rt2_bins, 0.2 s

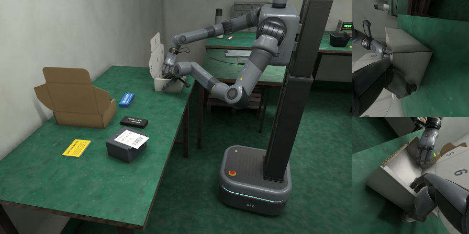R 643 -93 23, 25 -3 -97, -3 100 -4, 60, tips 16 7 123, 27 83 124, 6 83 125, -15 78 121. L 606 116 31, 70 14 -70, -13 99 7, 8, tips 18 -34 123, 25 -58 124, 6 -59 124, -13 -57 119. Base. Camera 124 1356 662, 27 -80 -54, -95 -30 -2

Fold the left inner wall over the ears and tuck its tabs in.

0 128 128 128 128 128 128 101 128 128 128 128 128 128 128 128 128 128 128 128 129 128 125 134 125 128 255 129 129 129 128 128 128 128 128 128 128 126 129 128 128 128
